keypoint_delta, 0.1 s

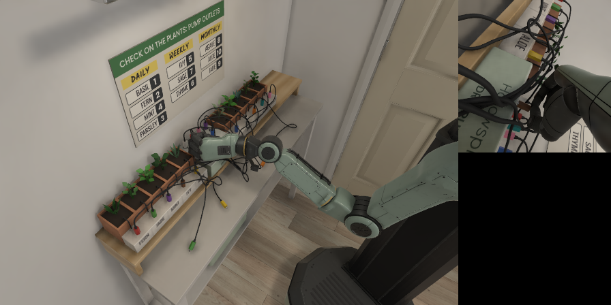R -107 693 733, -60 21 77, -80 -10 -59, 0, tips 21 49 130, 25 63 132, 8 52 89, -13 48 80. Base. Camera 884, 0 72 70, 100 0 0

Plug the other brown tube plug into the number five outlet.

R499507500504502503497501497t502506496i501493496m500500499r500500499 B500500500
